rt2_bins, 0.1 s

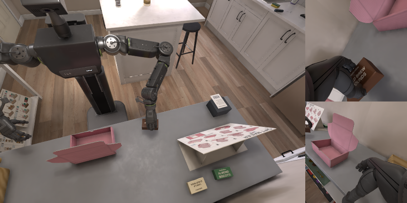R 357 -298 984, -10 36 -93, 97 24 0, 77, tips 13 -5 105, 17 84 105, 3 84 106, -11 84 102, -23 84 88. L 470 333 915, 6 17 -98, -94 34 0, 52, tips 11 -8 104, 18 -72 105, 3 -73 105, -10 -73 103, -22 -67 92. Base. Camera 787 193 1689, -50 22 -84, 30 95 7

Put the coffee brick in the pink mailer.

0 128 128 128 128 128 128 12 128 128 128 128 128 128 128 128 128 128 128 128 128 128 128 127 113 138 128 128 114 138 128 128 128 128 128 128 128 128 128 128 128 128 128 128 128 128 128 128
